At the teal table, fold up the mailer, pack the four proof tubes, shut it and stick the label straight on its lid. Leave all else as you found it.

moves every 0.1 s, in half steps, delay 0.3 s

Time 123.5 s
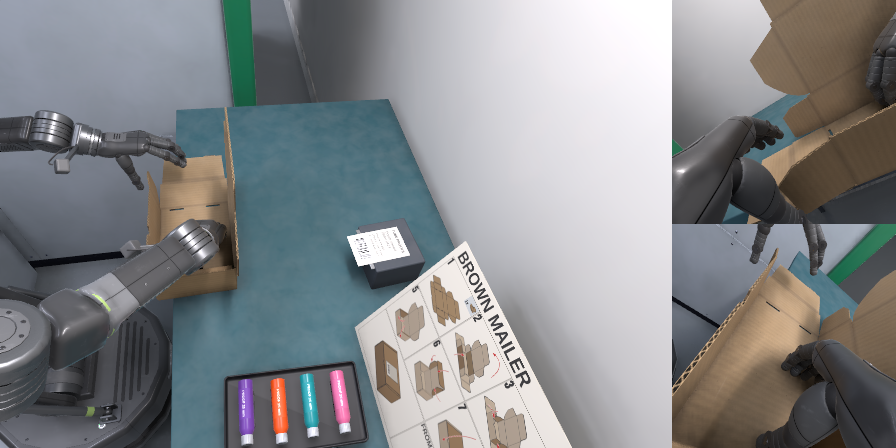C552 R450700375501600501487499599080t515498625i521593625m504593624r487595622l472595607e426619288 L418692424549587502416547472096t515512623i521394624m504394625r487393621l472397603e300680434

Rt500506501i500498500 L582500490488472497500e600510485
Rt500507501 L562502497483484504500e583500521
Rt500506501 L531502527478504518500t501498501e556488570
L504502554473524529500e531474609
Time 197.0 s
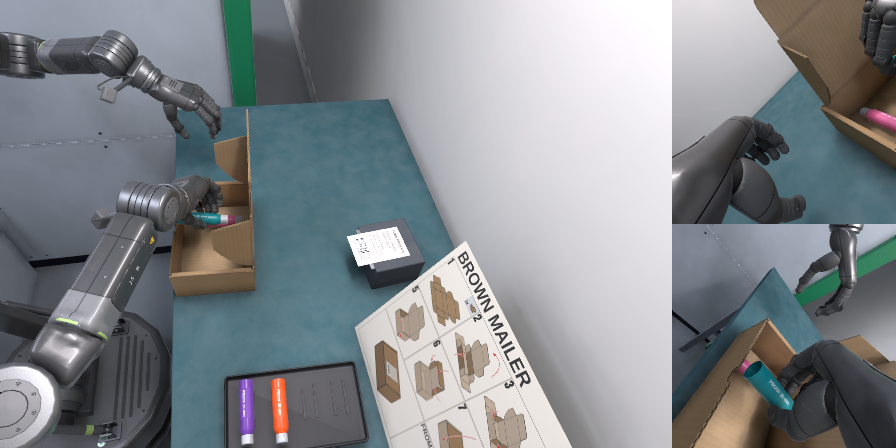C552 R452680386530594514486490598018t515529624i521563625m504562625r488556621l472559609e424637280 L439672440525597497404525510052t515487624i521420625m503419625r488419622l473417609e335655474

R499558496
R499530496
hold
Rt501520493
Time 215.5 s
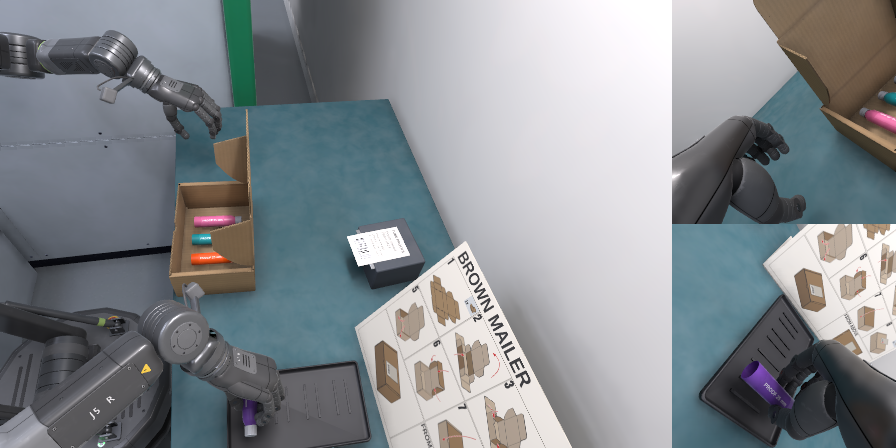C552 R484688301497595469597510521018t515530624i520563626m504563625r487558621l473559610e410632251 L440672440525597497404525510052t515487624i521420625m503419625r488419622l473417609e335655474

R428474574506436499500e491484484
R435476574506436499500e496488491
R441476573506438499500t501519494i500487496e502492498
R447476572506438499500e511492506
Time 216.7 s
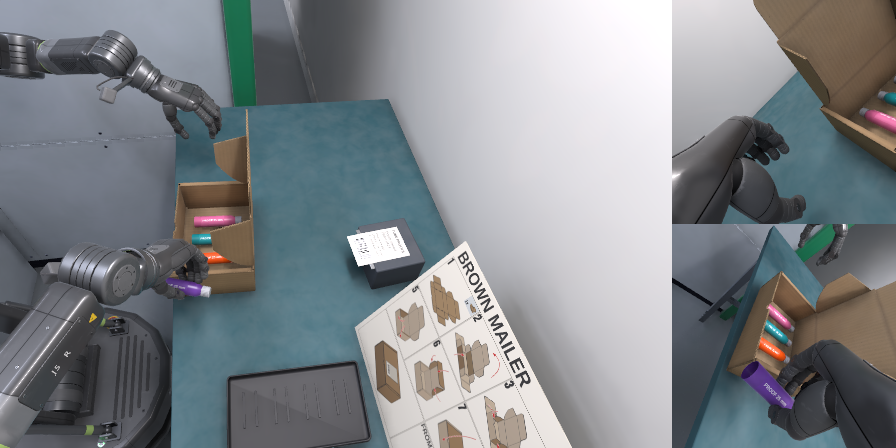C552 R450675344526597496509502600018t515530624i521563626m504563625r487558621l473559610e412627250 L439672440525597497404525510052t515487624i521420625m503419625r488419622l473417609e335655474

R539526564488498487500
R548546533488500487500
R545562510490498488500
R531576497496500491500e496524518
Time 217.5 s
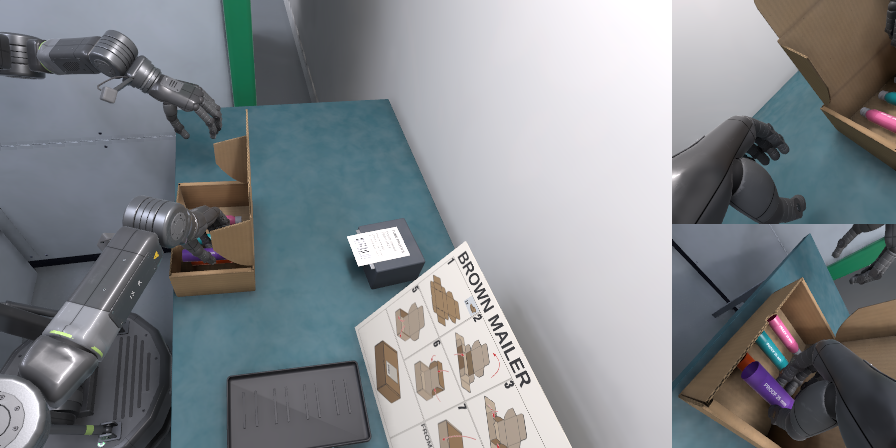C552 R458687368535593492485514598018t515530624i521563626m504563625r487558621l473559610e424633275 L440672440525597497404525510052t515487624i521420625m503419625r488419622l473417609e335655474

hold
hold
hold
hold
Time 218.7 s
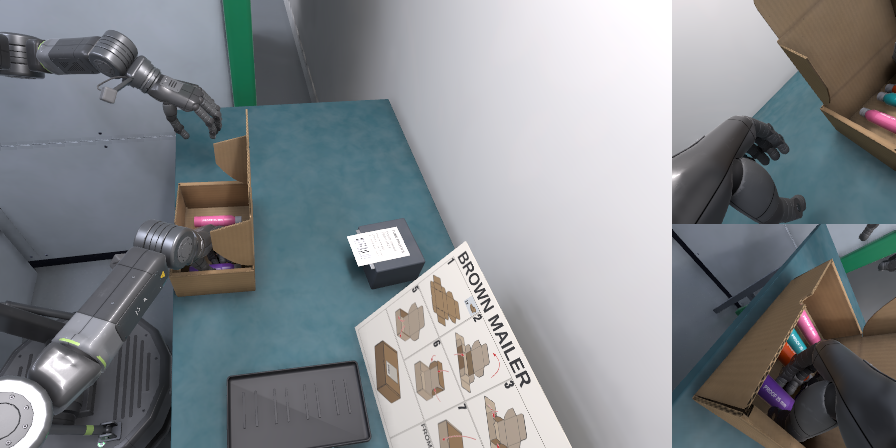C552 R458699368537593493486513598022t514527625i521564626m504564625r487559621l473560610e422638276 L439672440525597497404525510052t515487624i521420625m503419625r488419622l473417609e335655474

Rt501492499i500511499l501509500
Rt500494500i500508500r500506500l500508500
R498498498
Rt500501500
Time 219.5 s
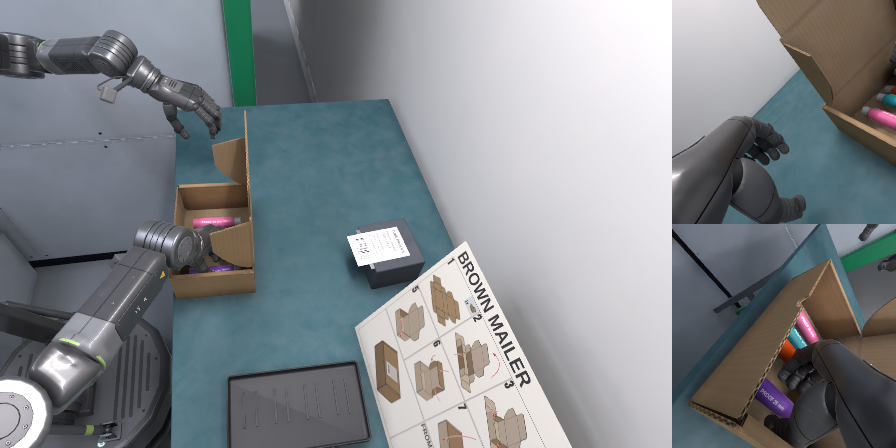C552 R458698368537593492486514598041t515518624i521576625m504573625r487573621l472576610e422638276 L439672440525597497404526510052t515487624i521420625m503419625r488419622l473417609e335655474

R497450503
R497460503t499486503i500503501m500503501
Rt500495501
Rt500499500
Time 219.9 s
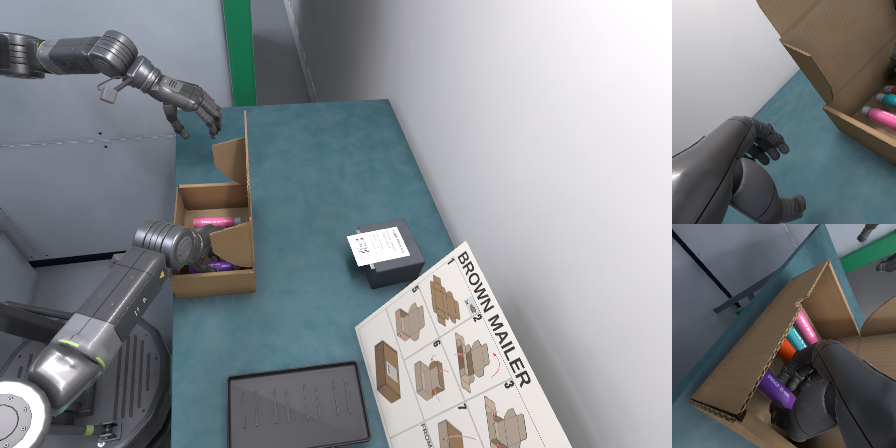C552 R458698368537593492486514598021t516534622i521570625m504570624r487573621l472576610e422638275 L439672440525597497404525510052t515487624i521420625m503419625r488419622l473417609e335655474

hold
R498496500
R494478501
R489448504502500502500
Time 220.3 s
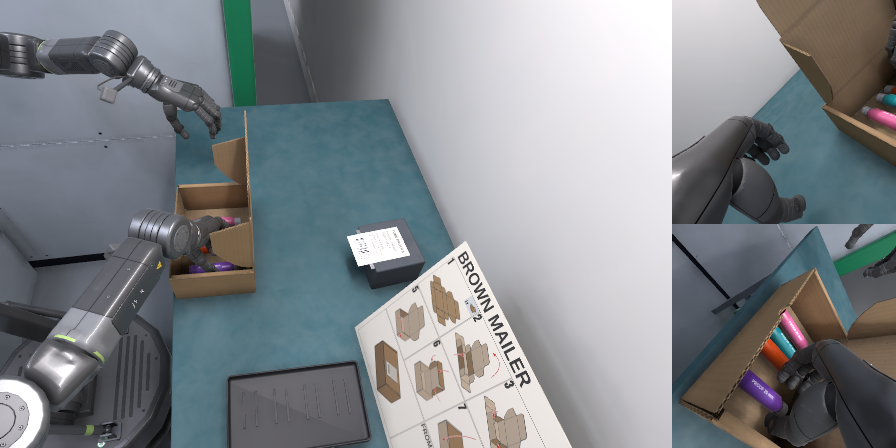C552 R458692369537593492486514598038t515520625i521573626m504573625r487573621l472576610e423636275 L439672440525597497404525510052t515487624i521420625m503419625r488419622l473417609e335655474

R476430499505500505500
R459432489508500510500
R453442469510502512500
R462458449510502512500
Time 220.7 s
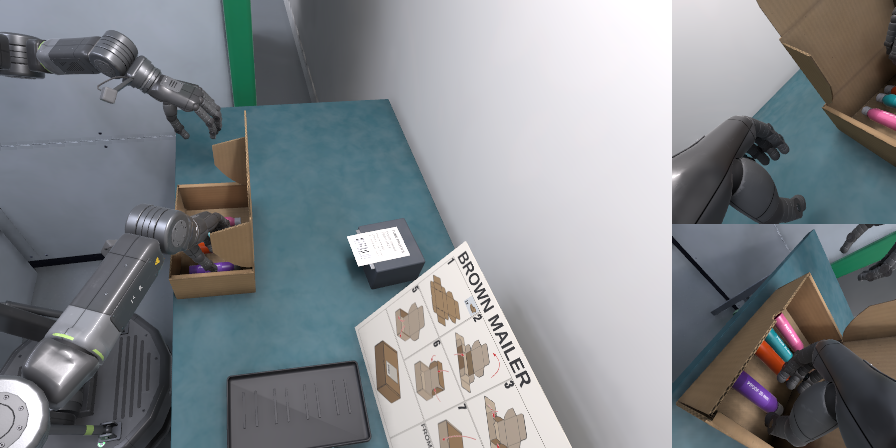C552 R457687369536593493486513598037t515521624i521573626m504573625r487573621l472576610e424634275 L439672440525597497404525510052t515487624i521420625m503419625r488419622l473417609e335655474

R473472427512500511500e466478421
R480482416510500508500
R488488432509500504500
R493494466
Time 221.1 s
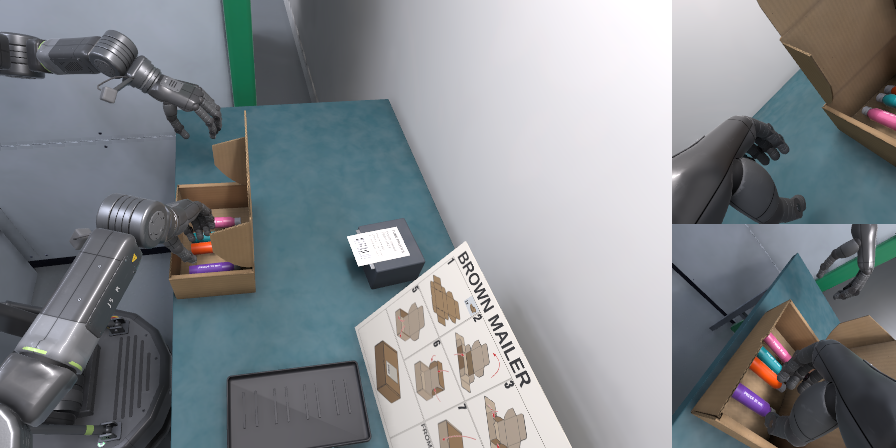C552 R449676364529596498486506599037t515521624i521573626m504573625r487573621l472576610e421630266 L439672440525597497404526510052t515487624i521420625m503419625r488419622l473417609e335655474

hold
hold
hold
hold
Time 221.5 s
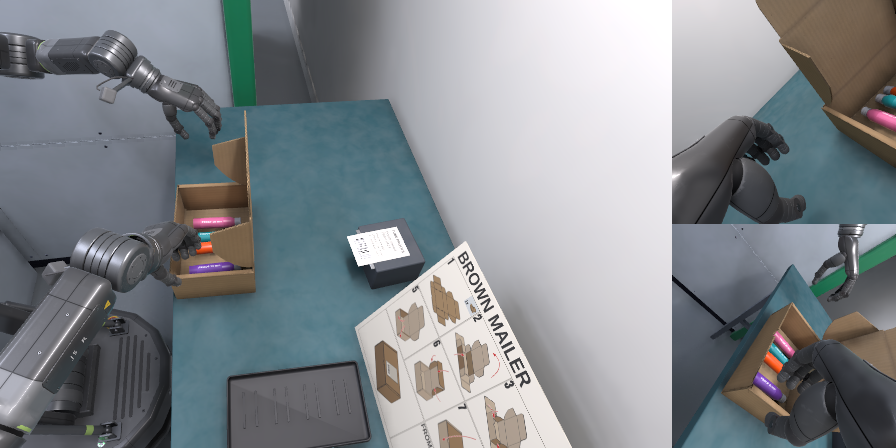C552 R446674352526596505485499599037t515521624i521573626m504573625r487573621l472576610e414627253 L439672439525597497404526510052t515487624i521420625m503419625r488419622l473417609e335655474

hold
R499498496
hold
R500500498
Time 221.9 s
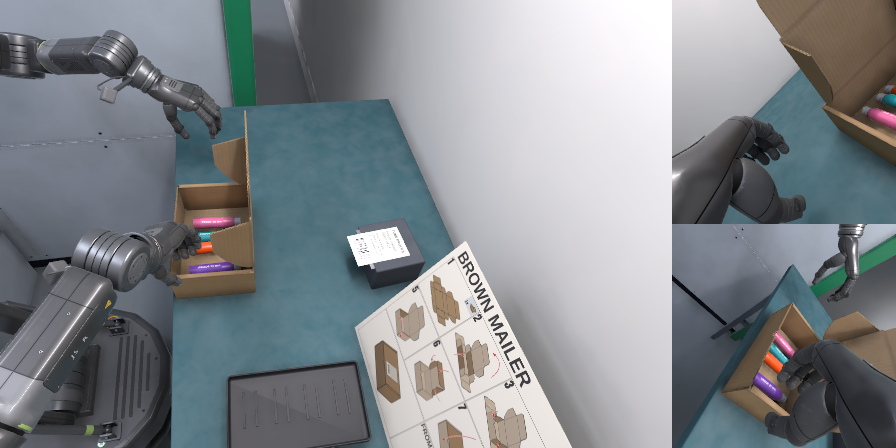C552 R446674352526596504485499599037t515521624i521573626m504573625r487573621l472576610e414627253 L439672440525597497404525510052t515487624i521420625m503419625r488419622l473417609e335655474

hold
hold
hold
R497486514510522500500t500499500i500501500m500502500r500502500l500501499 L506498493493494503500t500503500i500496500m501497500r500496500l500497500
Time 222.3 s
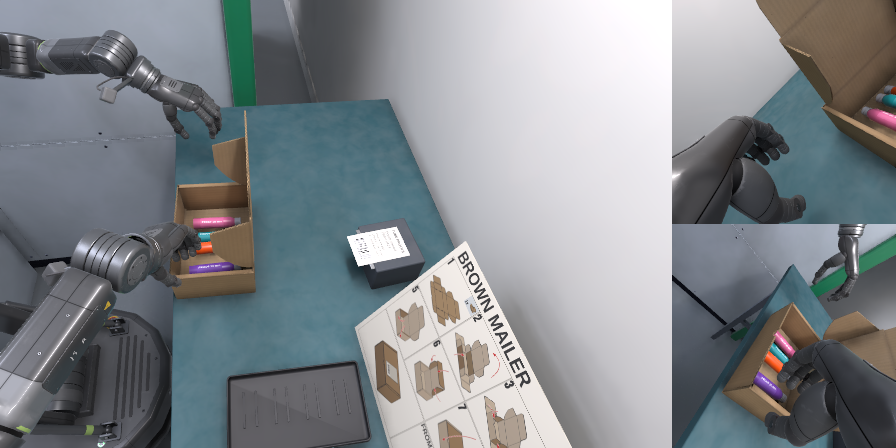C552 R446674352526596504485499599037t515521624i521573626m504573625r487573621l472576610e414627253 L439672440525597497404526510052t515487624i521420625m503419625r488419622l473417609e335655474

R496474528520546500500 L511498486485486505500t500504500m501496500l500496500
R495466534527558500500m500501500l500501500 L516500483480482506500
R494468536527558498500t500499500 L516500483482482506500
R492468535527558498500 L516500485482484506500
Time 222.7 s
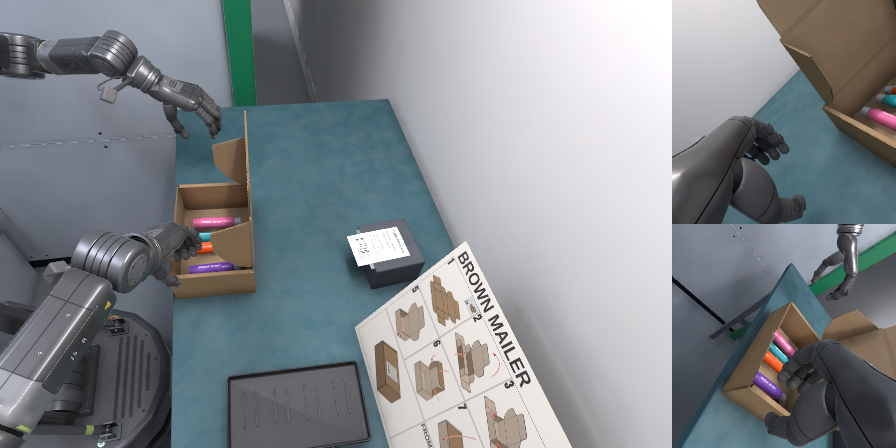C552 R447673353526596505490497599038t515521624i521573626m504573625r487574621l472576609e414627253 L440672439525597496404525508053t515487624i521419625m504419625r488419622l472416609e336656473

R494468538529558498500 L516500483480482506500
R494468538529558498500 L516500485480482506500
R494468538527558498500 L516498483483484504500
R494466538527560498500 L516498485483484504500
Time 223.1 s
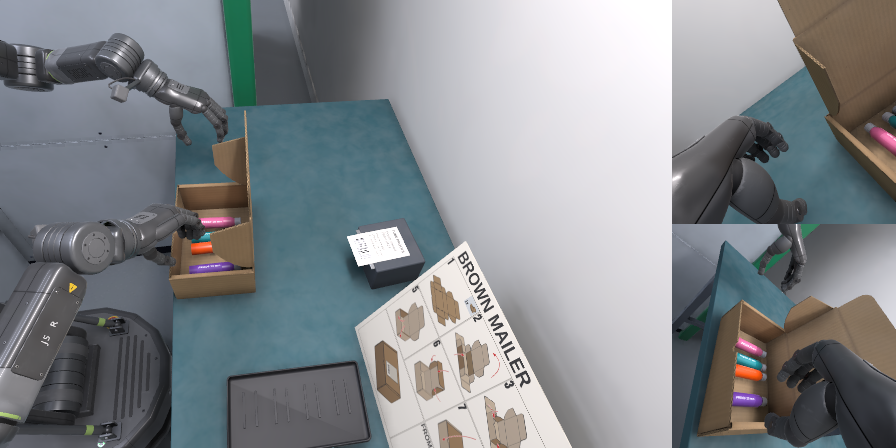C552 R446667360530595511530479593040t515520624i521574626m504574625r487575621l472577609e412634255 L443673436522597486402521494060t515491624i521416625m504416625r488416622l472413609e341660469

R496468536527560498500 L514502485482482506500
R498466536525556497500 L514500483482482506500
R498458538524554495500 L514500483482484506500
R507442534519544490500 L514500483485486505500
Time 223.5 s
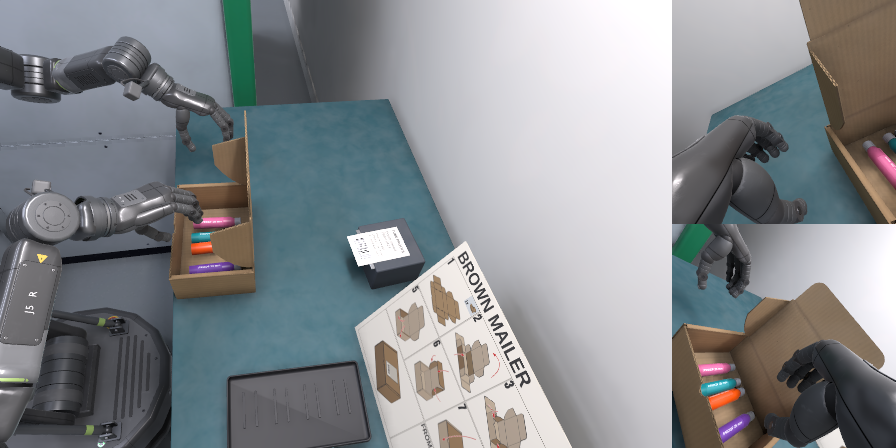C552 R445660368536592517563463568040t515519624i521574626m504574625r487575621l472577609e412648267 L447673432520595476403515479060t515491624i521416625m504416625r488416622l472413609e346663464

R513428534514536483500e524496597 L513502480485486505500
R522412529509530477500e534472587 L511504478487488503500
R528404529507526477500e537460582 L509504477491490504500
R539406527504520482500 L508504475493494503500
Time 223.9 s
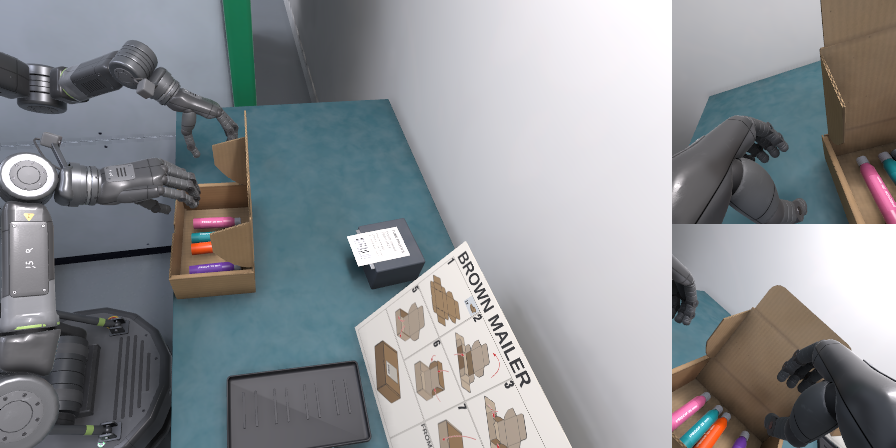C552 R446652375546587517581451534040t515519624i521574626m504574625r487575621l472577609e412657288 L450673429519592466406508467060t515491624i521416625m504416625r488416622l472413609e350666459

R550414525502514492500 L508504475494494501500
R569422519500510510500 L506506475
R585438515496506526500 L504506474
R594462512494502538500e528436541 L502508472500500500500
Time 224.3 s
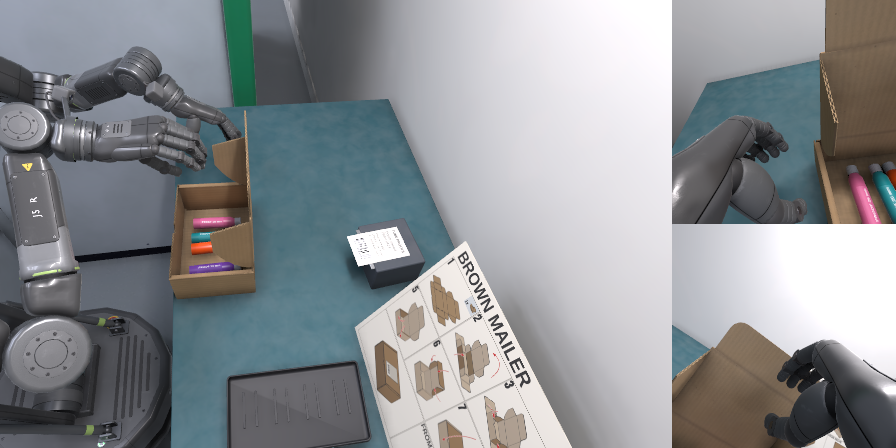C552 R453633381560579512577439516040t515519624i521574626m504574625r487575621l472577609e419650304 L452674424519590461408502460060t515491624i521416625m504416625r488416622l472413609e353668454

R588484511493498541500e527434528 L502508472
R556496506496498530500e517454514 L500504482
Re507480504
R498498498502500502500 L497496495500500500500
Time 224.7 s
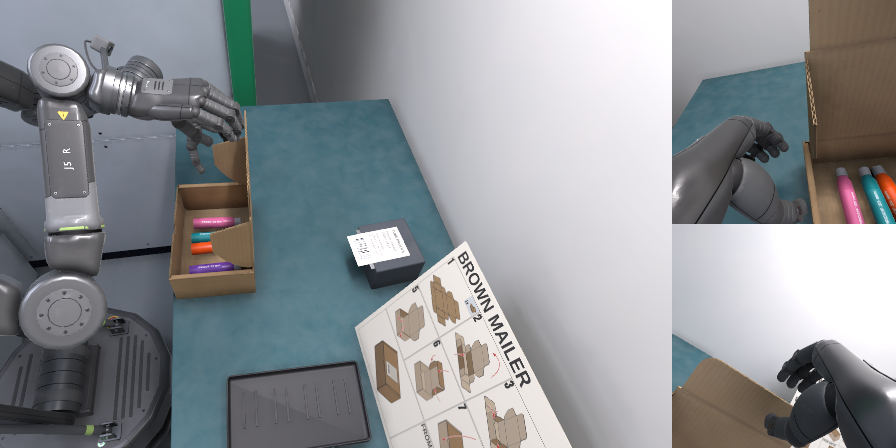C552 R468621385548587507586451513040t515519624i521574626m504574625r487575621l472577609e425639315 L453676419520589459409501458060t515491624i521416625m504416625r488416622l472413609e354670451

L497496497
hold
hold
hold
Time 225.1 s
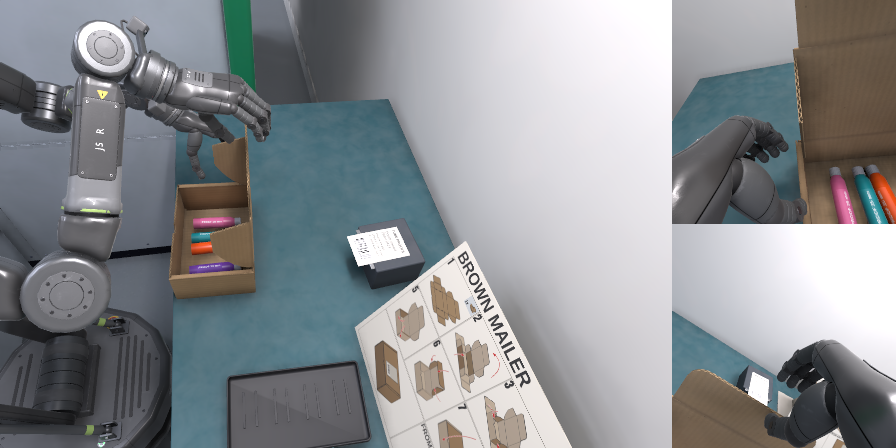C552 R475621386536593506592464514040t515519624i521574626m504574625r487575621l472577609e427633317 L453677417520589459409501458060t515491624i521416625m504416625r488416622l472413609e354670450

R499500496 L501498496
hold
hold
R498498498
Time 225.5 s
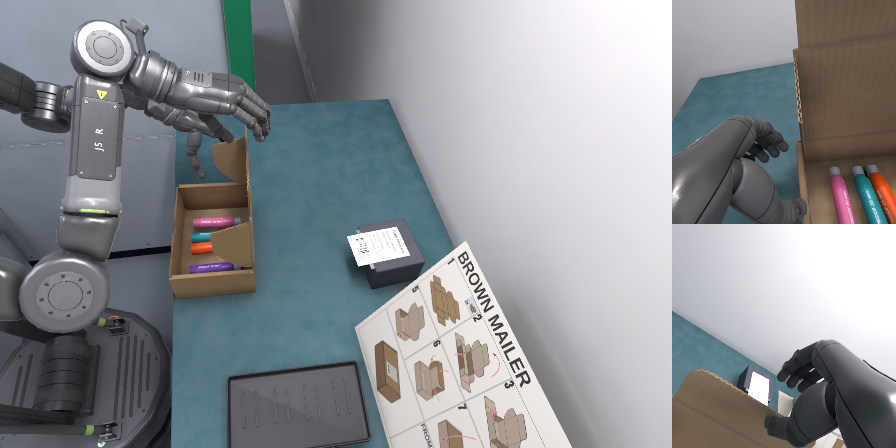C552 R475621386536593506592464514040t515519624i521574626m504574625r487575621l472577609e427633317 L453677417520589459409501458060t515491624i521416625m504416625r488416622l472413609e354670450

hold
hold
R498518500500500502500t500505500i500494500m500495500r500495500l500496500e503500488 L498502498
R496538499499500504500e503502478 L497506497
R497550497499500504500t500505500i500494500m500495500r500495500l500496500e498512479 L497510495
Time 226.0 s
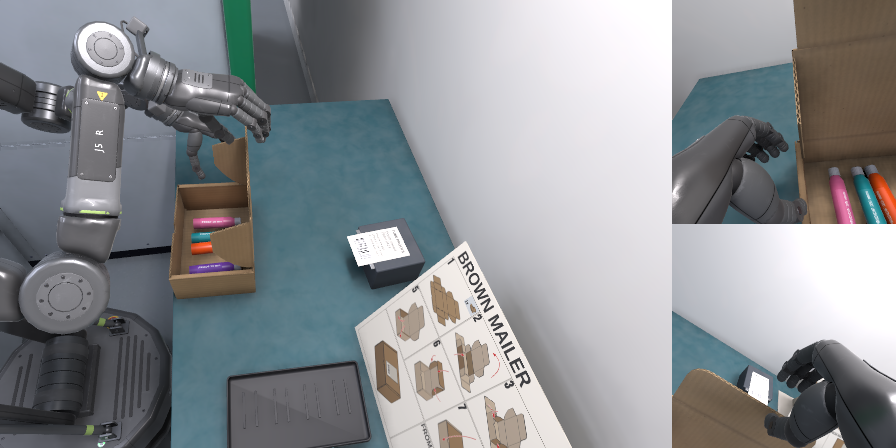C552 R475622386536593506592464514040t515519624i521574626m504574625r487575621l472577609e427633317 L454677417520589459409501458060t515491624i521416625m504416625r488416622l472413609e355670449

R497546497499500504500t500504500i500494500m500495500r500495500l500495500 L497510495
R498530500t500504500i500494500m500495500r500495500 L499510496
Rt500504500i500494500m500495500r500495500l500495500 L498510498
R498498498t500504500i500494500m500495500r500495500l500495500 L498512500
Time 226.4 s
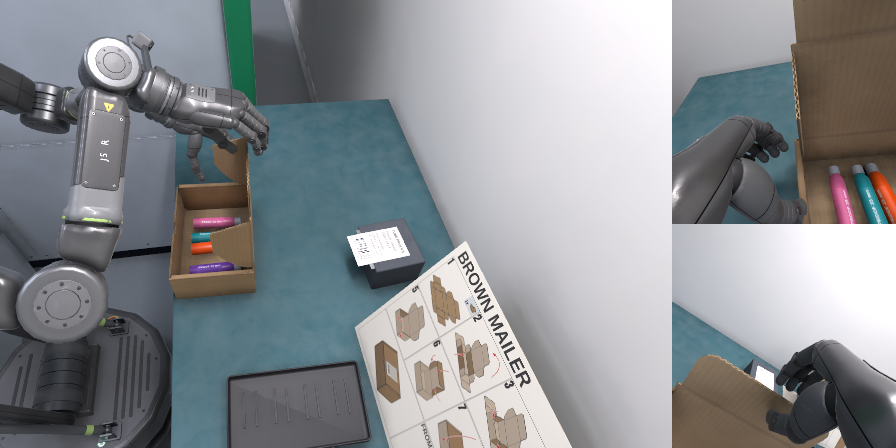C552 R475629386534594505593466514029t515524624i521568626m504569625r487570621l472573609e428634314 L453679417520589459409501458060t515491624i521416625m504416625r488416622l472413609e354671449

Rt500504500i500494500m500495500r500495500l500494500 L498510498
Rt500504500i500494500m500495500r500495500l500494500 L498506498
Rt500504500i500494500m500495500r500495500l500494500
Rt500505500i500493500m500495500r500495500l500494500 Lt498500501
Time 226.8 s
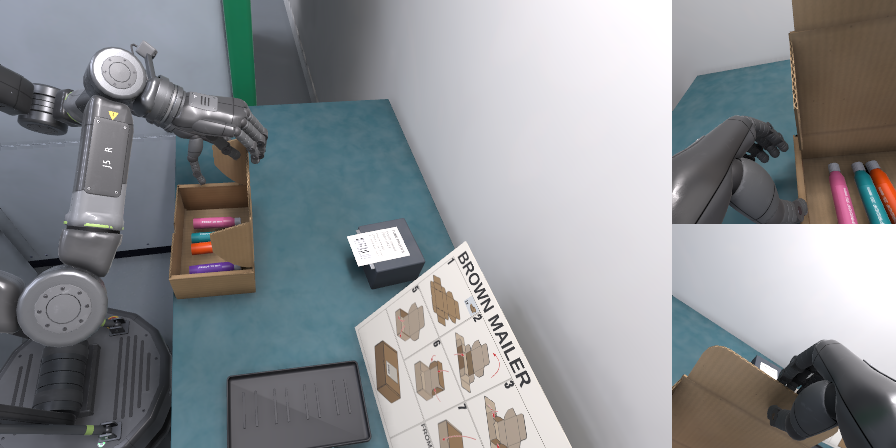C552 R475632387533594505593467515019t515528624i521561626m504563625r487564621l472567610e427636313 L453681417520589459409501458060t515491624i521416625m504416625r488416622l472413609e353671449

Rt500505500m500494500r500495500l500494500
Rt500505500i500496499m500494500r500495500l500494500
Rt500501500i500496499m500499500r500494500l501494500 Lt497499500
Rt501514495i499490496m500498498r500492500l501495499
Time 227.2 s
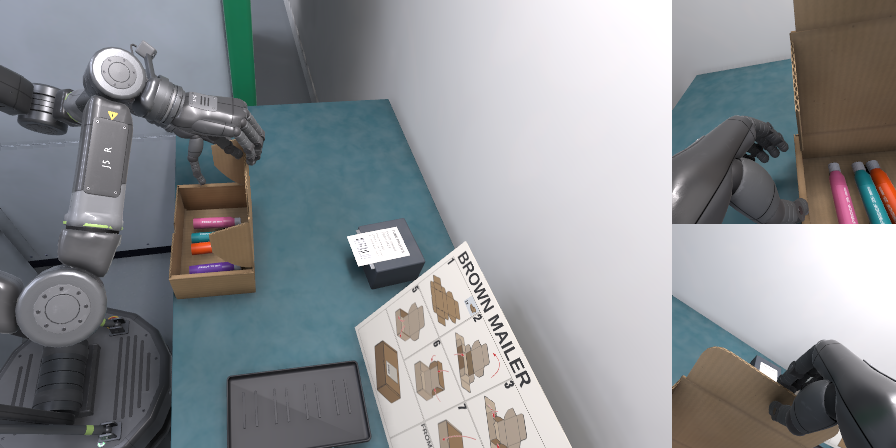C552 R475632387533594505593467515007t515533625i521554626m504557626r487558622l472559610e427636313 L453681417520589459409501458060t516491624i521416625m504416625r488416622l472413609e353671449

Rt503527488i498485493m500496496l501497499
R498498498502500500500t504536481i498482491m501493495r501495498l501497499
Rt504534482i500483492m501495497r502493497 Lt496500500
Ri502481492m501494498
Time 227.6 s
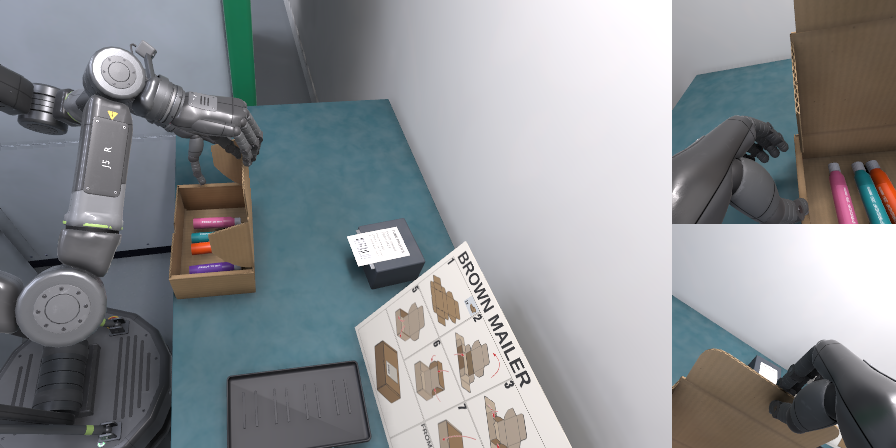C552 R475632387533594505593467515000t515535625i520549625m504552624r487550622l472553610e427636313 L453681417520589459409501458060t516491625i521416625m504416625r488416622l472413609e353671449

R495498497502500490500t504533484
R484502497504502474500l501497499
R475504494507502461500i499483492m499496498
R471506494507500457500
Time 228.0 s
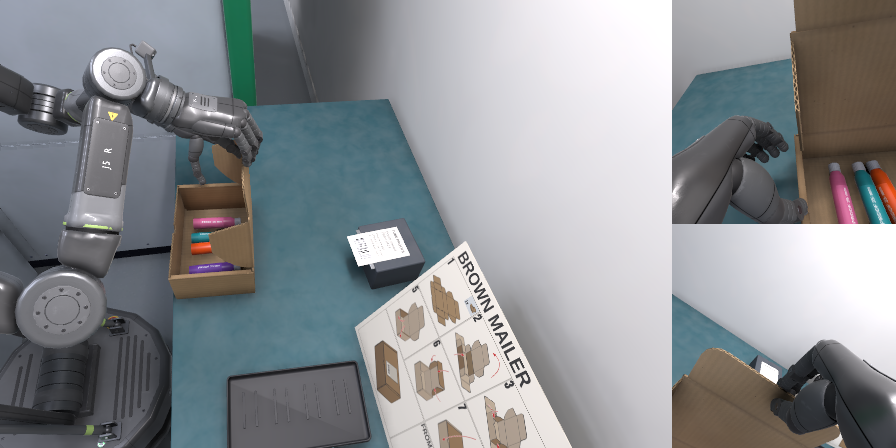C552 R475632386533594506593467515000t515537624i521549625m505550623r487550622l472553610e427636313 L454681417520589459409501458060t515491624i521416625m504416625r488416622l472413609e353671449

R471508494508500455500
R473510494508502455500e485530466
R471516494508502455500e485530468 Lt496500500
R467520493508502455500e482532469
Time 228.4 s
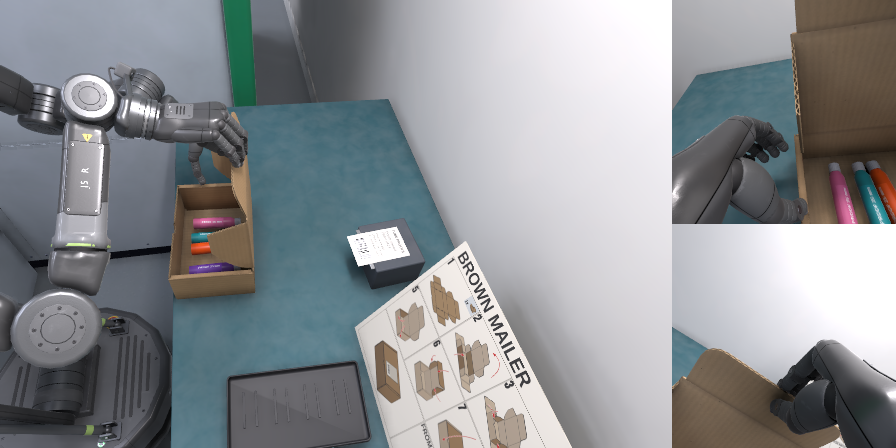C552 R471632386555583509582444514000t515536624i520549625m504550623r488549622l472553610e425641308 L453681417520589459409501458059t515490625i521416625m504416625r488416622l472413609e353671449

R465524492507500457500e479534473
R467530493508500455500e477532474
R471536494508502455500e476530478
R473540494510502455500e477528485 Lt497501499
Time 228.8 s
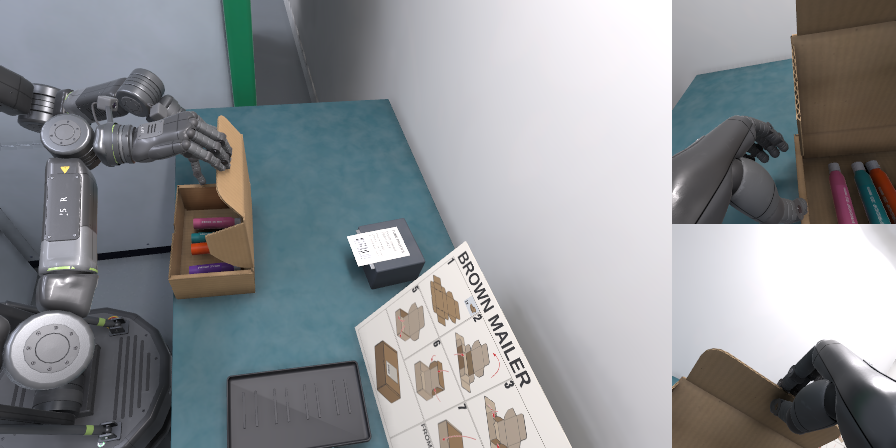C552 R465634385578562512561421510000t515536624i520549625m504550624r487549623l472553610e422647302 L453681417520589459409501458059t515490625i521416625m504416625r488416622l472413609e353671449

R479544495509502457500t505533483m501495497r501492496
R482550496507500457500 Lt497502499
R489552495507500457500 Lt497502500
R495554497507500457500
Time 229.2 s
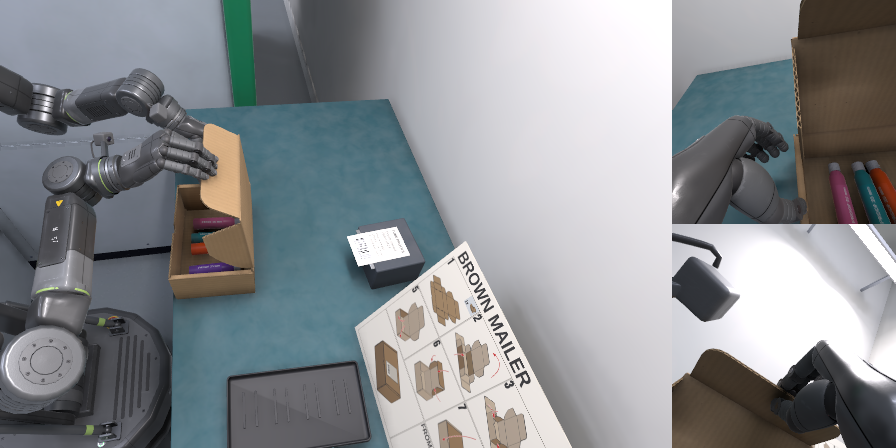C552 R459639384593534515534406505000t515538624i520549625m503550624r487550623l472553610e417653297 L453681416520589459409501458059t515490624i521416625m504416625r488416622l472413609e353671449

R500552498507500459500e489514522
R504550499507500459500e491512531
R510550500508500463500e489512539 Lt497503500
R518554502507500469500e482518545 Lt497503501
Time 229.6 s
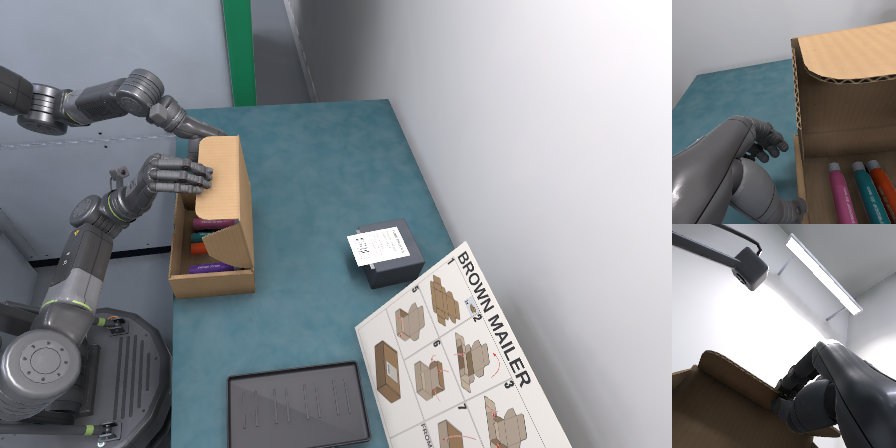C552 R457646384598508515508400501000t515538624i520549625m504550623r486549622l473551609e414657297 L453681416520589459409501458059t515490624i521416625m504416625r488416622l472413609e353671449

R518544502505500479500e480518536
hold
hold
R504514499t504532484r503490495 L500508498
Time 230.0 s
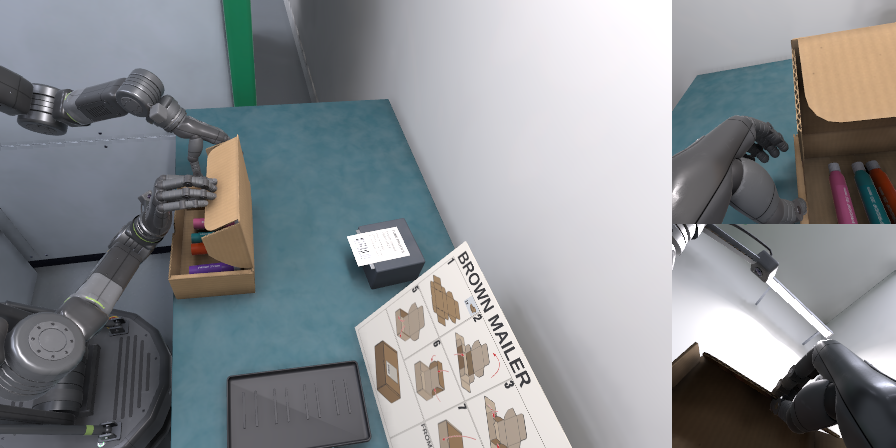C552 R459655384596477515477403496000t515537624i520550626m504551623r486550622l473550609e412660304 L453681416520589459409501458059t515490625i521416625m504416625r488416622l472413609e353671449

Lt497505499
R502512498t502524490i500485494m500494498r502492496
R497496497498500520500t501509497i500495498m500498499r500497499
R488476497495500534500t500499500i498500500m500501500r499501500l500501500
R484460497495500540500i496502500m500502500r500502500l500502500
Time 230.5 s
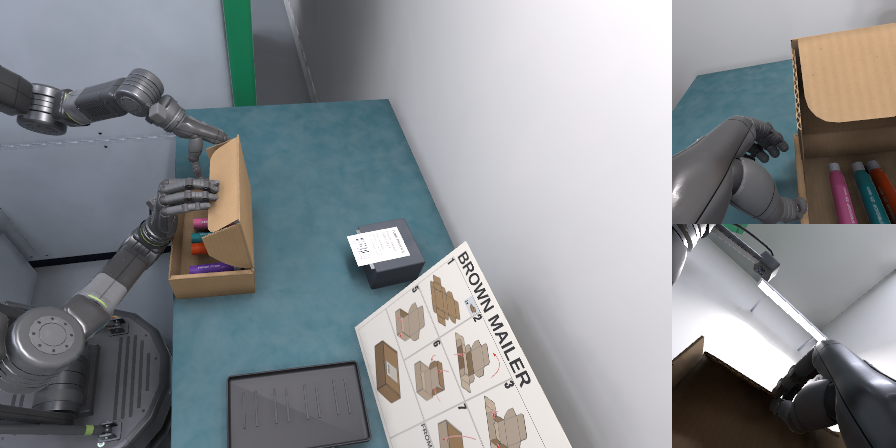C552 R459655384595473515473404496000t515537624i520551626m504552624r487551623l473550609e410661307 L453681416520589459409501458058t515489625i521416625m504416625r488416622l472413609e353671449

R485452495495500540500t500499499i499504501m500503500r500503500l500503500 Lt498504500
R489448495494500538500t500498499i499503500m500503500r500503500l500503500
R487448495494500538500t500495499i499507500m500506500r500507500l500506500
R473450494495500532500t500490500i500518498m500512501r501512500l499511500e506492489 Lt497503500
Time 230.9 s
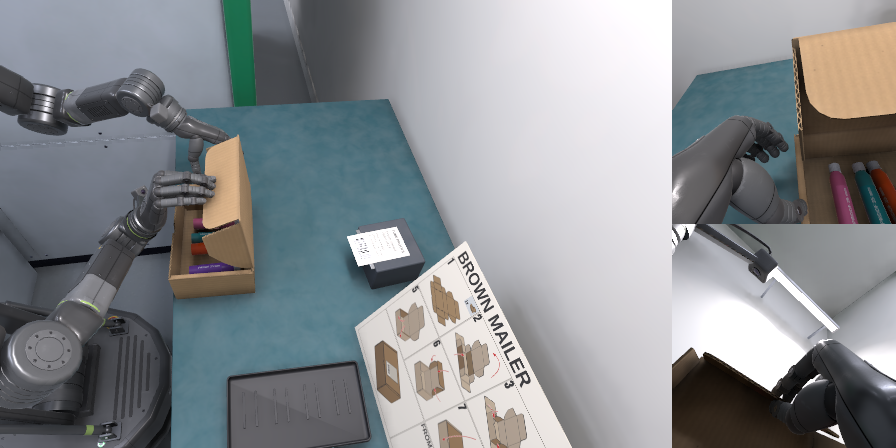C552 R457652384598490515490401498002t515535624i520551626m504553624r486552623l473551609e411660301 L454681417520589459409501458060t515491624i521416625m504416625r488416622l472413609e353671449

R455454490496500528500t500486501i501521498m500514501r501515499l499519500e503498497
R453454490497500522500t500484501i501517499m500515501r501516499l500520501e502500502
R463450492498500520500t500483501i501517501m500516501r500517500l499518501e502498509
R493436494498500518500i501512501m500515501r500512500l501514500e513486513
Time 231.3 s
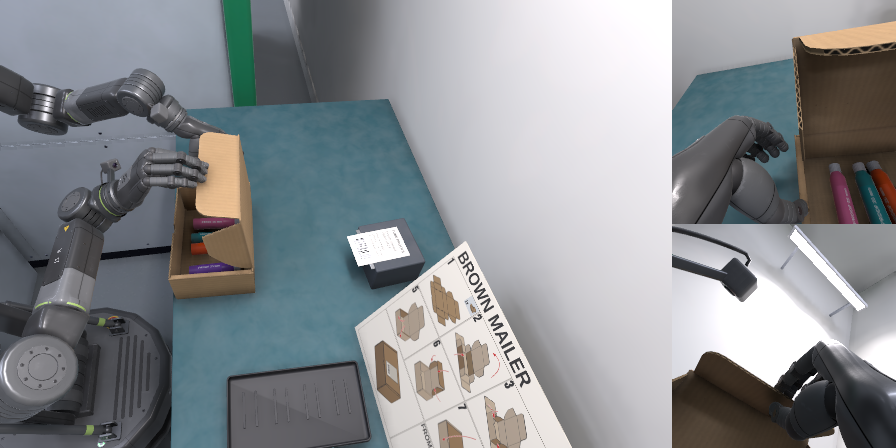C552 R454643383598515515515401502014t515530623i519558626m504560624r487559622l473558609e412659296 L454681417520589459409501458061t515492624i521416625m504416625r488416622l472413609e353671449

R523428497498500518500t500494500m500510500r500510500e525474516
R543432499498500518500l501505499e530468515 Lt496503500
R551446501498500518500e526468514
R558476505497500522500e518476510 Lt496502500
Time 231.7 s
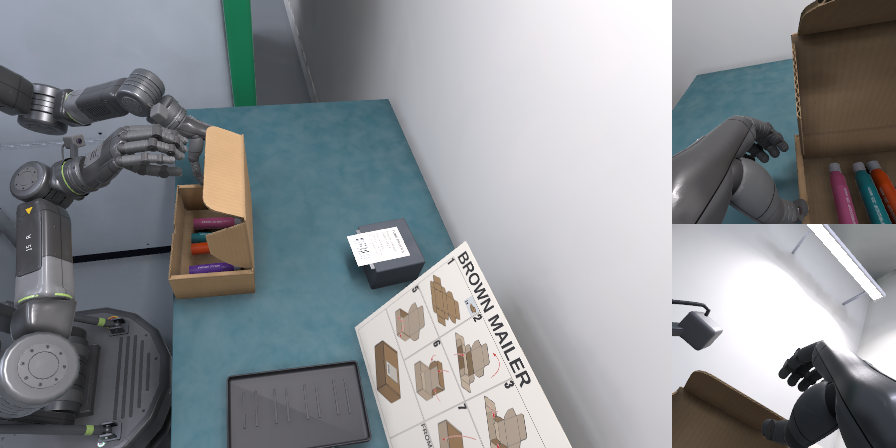C552 R447633382594530515530405504055t515511625i521582626m504580625r487579622l472582610e413658298 L454681417520589459409501458060t515491624i521416625m504416625r488416622l472413609e353671449

R564502506496500526500e515480507
R568514509496500528500
R564514508496500528500
R542510505
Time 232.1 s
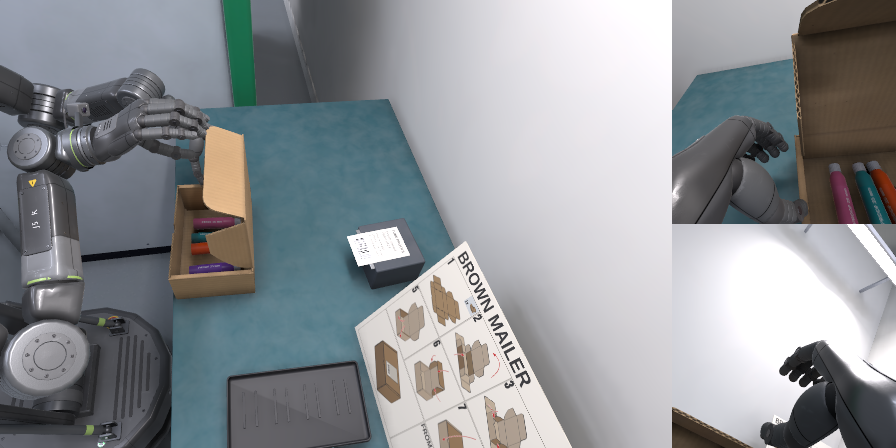C552 R457623382589543514543410506060t515509625i521584626m504585625r487584622l473587609e418652301 L454681417520589459409501458060t515491625i521416625m504416625r488416622l472413609e353671449

R516504500499500506500
hold
hold
hold
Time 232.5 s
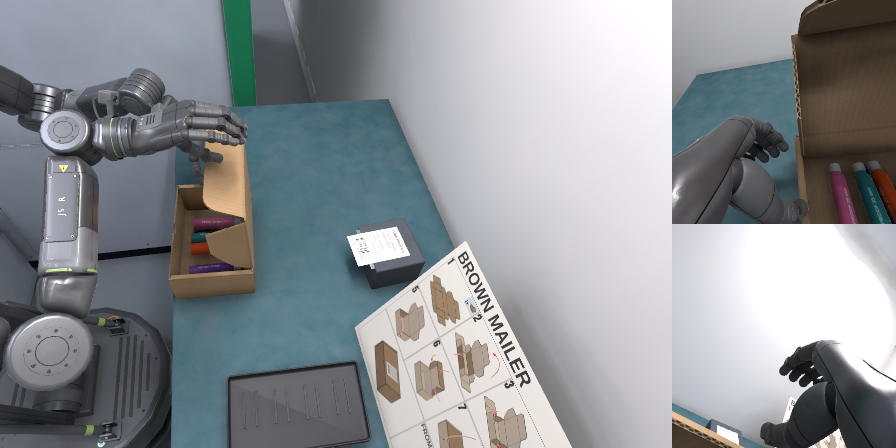C552 R469627384580559513558419508060t515509625i521584626m504585625r487584622l473587609e420649303 L454681417520589459409501458060t515491625i521416625m504416625r488416622l472413609e353671449

Lt496501499
hold
R498498500
hold
Lt497501500
hold
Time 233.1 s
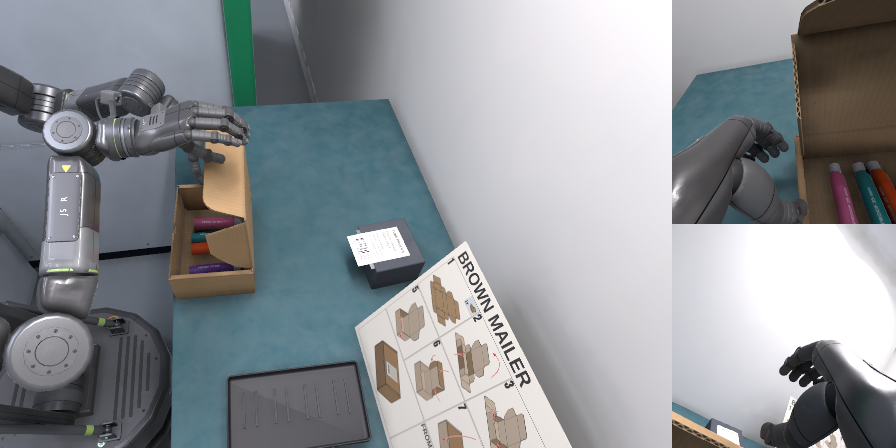C552 R469627384580559512558419509060t515509625i521584626m504585625r487584622l473587609e420649302 L454681417520589459409501458060t515491624i521416625m504416625r488416622l472413609e353671449

Lt497501501
hold
R502510500497494512500
R510532502493486531500 Lt497501500
R516542501490480547500e509486488
R514538503488480555500e515476495
R507530504486480556500
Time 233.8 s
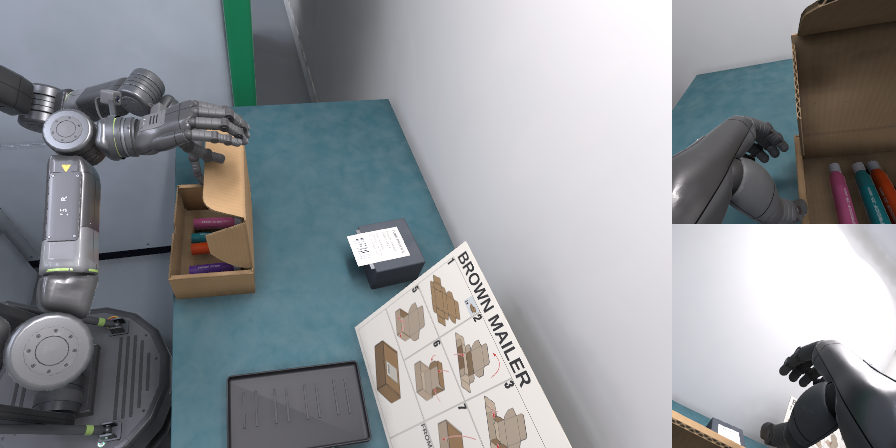C552 R469628385578561513560421510060t515509625i521584626m504585625r487584622l473587609e420649302 L454681417520589459409501458060t515491625i521416625m504416625r488416622l472413609e353671449

R503532507482480555500
R499534506480480555500t500498500
R494536507480480553500t499497500
R489538506479482551500e518466520
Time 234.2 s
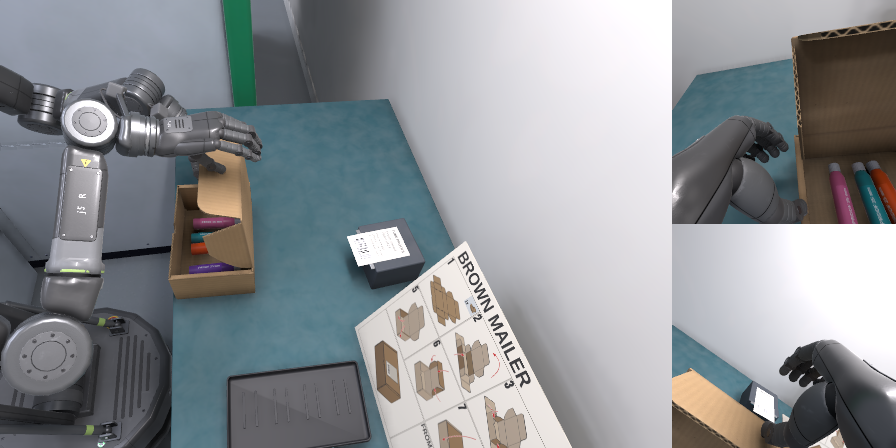C552 R471637386550585516581447525058t515511625i521584626m504585625r487584622l473587609e423645302 L454681417520589459409501458060t515491625i521416625m504416625r488416622l472413609e353671449

R485536505480484547500e524452513
R476536499484492533500t499498500e520458494
R461538489495502513500e505492479
R450546483503512495500
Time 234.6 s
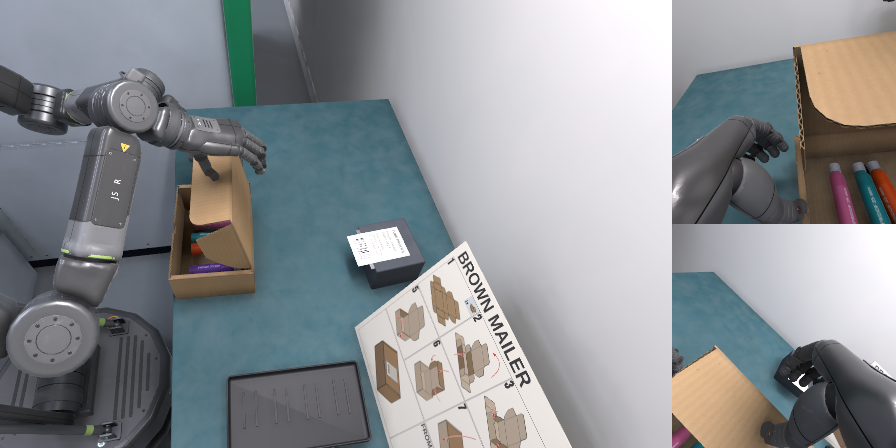C552 R469644387514599506589485542059t516510624i521584626m504585625r487584622l473587609e426640306 L454681417520589459409501458060t515491625i521416625m504416625r488416622l472413609e353671449

R447552482508518483500 Lt497500499
R451558481509522477500
R455564482510526474500t498502500
R463568482508528473500t497504500 Lt497501500
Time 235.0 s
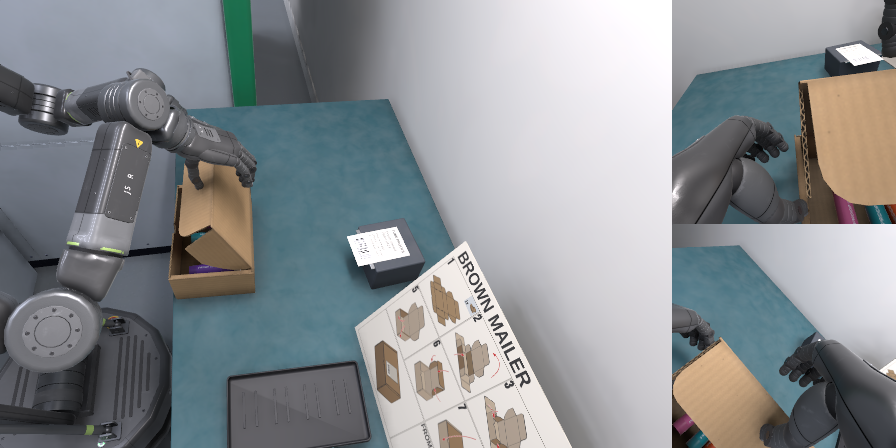C552 R461652386500600501590500543062t516507624i521584626m504585625r487584622l473587609e427636304 L454681417520589458409501458060t515491625i521416625m504416625r488416622l472413609e353671449

R470568485508528475500t498505500
R478562489506522483500t499506500
R479556493502514492500t501504500r500499500l500498500
R483544494500508498500t502508500i500496500m500497500r500495500l500494500 Lt499500500
